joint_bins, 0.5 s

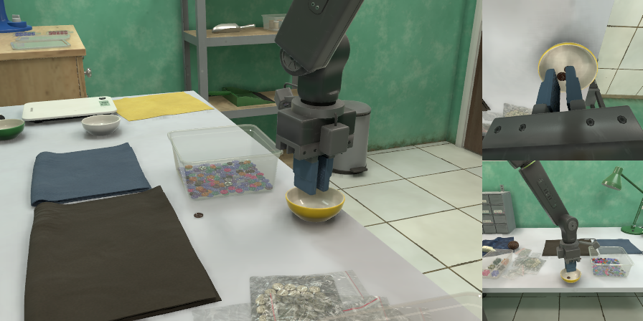R joints -26 49 101 -1 28 15, 430 156 56, 5 1 -100, 22 -98 0, 12. Camera -156 472 334, 88 -32 -35, -34 -94 -1

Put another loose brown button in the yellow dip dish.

128 140 125 128 119 128 0
